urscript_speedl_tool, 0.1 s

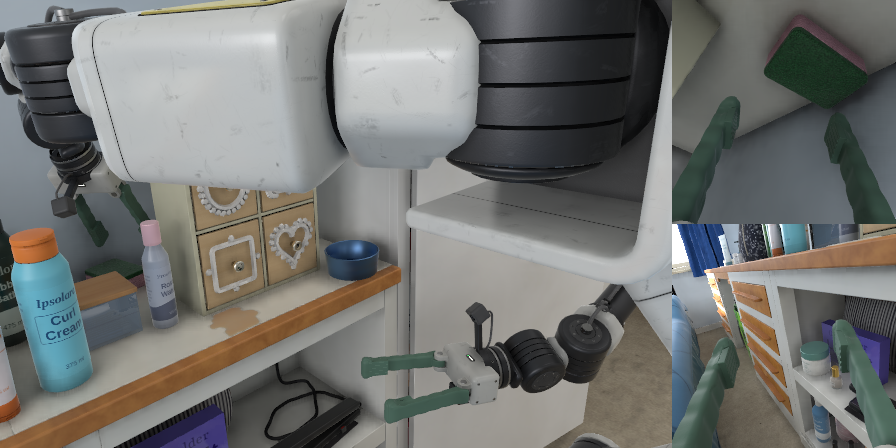R 49 473 624, -97 -3 -26, -26 1 97, 90. L -382 305 847, 10 89 44, -99 4 15, 82. Camera 1126, -1 33 94, 100 4 0

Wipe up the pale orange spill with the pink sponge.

speedl(in_tool([0.000, 0.001, -0.001, 0.00, 0.00, 0.00]), a=5) # right
rq_move(70) # right
speedl(in_tool([0.021, 0.017, -0.020, -0.11, 0.01, -0.68]), a=5) # left
rq_move(87) # left
